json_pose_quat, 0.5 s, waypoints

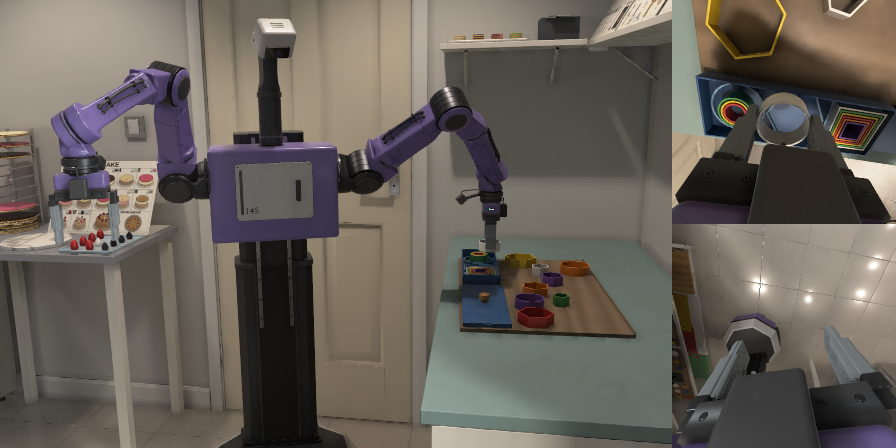R 521 -389 1064, 0 0 -100, 0 -100 0, 94. L 3 634 873, 2 0 -100, 95 -31 2, 61. Camera 1881 -90 1344, -97 14 -20, 14 99 -2
{"right": {"position": [0.521, -0.389, 1.064], "rotation": [0.000, -1.000, 0.000, 0.000], "gripper": 0.094}, "left": {"position": [0.003, 0.634, 0.873], "rotation": [0.005, 0.811, 0.586, 0.006], "gripper": 0.061}}

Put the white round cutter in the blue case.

{"left": {"position": [-0.074, 0.630, 0.856], "rotation": [0.003, 0.810, 0.586, 0.004], "gripper": 0.052}}
